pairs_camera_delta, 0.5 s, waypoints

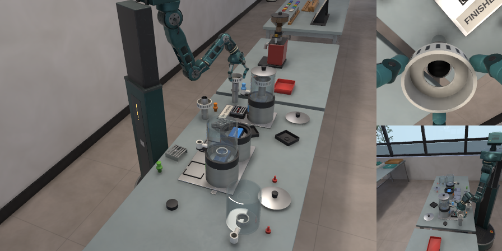R 289 -301 1994, 5 84 54, -99 -4 16, 79, tips 0 -48 152, 41 24 152, -42 24 152. Base. Camera 1008, -5 -84 -54

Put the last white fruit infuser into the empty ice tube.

position x=+3 y=+35 z=+21 grip=-15 thumb thumb_x=+0 thumb_y=+17 thumb_z=-4 index index_x=-25 index_y=-9 index_z=-6 middle middle_x=+25 middle_y=-9 middle_z=-5 | base forward=+0 left=+0 turn_left=+0.0
